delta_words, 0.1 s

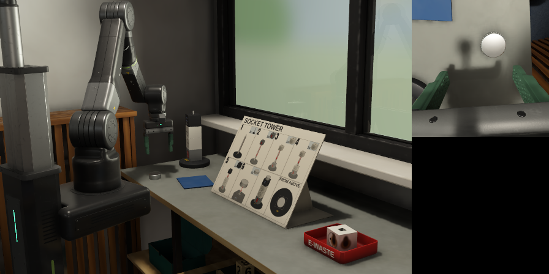R -199 464 1954, 0 100 0, -93 0 -38, 86. Base. Camera 575, -1 21 98, 100 2 0

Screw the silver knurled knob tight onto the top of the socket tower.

R left 11 down 17 near 16 ccw 8 B500500500
